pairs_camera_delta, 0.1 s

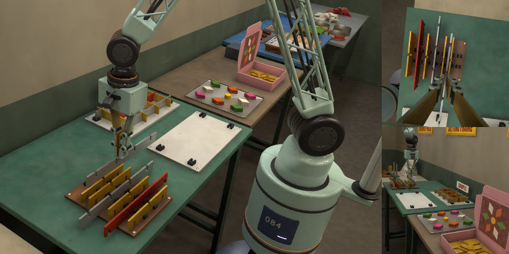R -220 75 1150, -12 85 51, -85 -36 39, 5. Base. Camera 1635, 12 -85 -52

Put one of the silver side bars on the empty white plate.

position x=+2 y=-3 z=+2 rotation rx=+0.4 ry=+0.2 rz=-0.5 grip=-5 | base forward=+0 left=+0 turn_left=+0.0
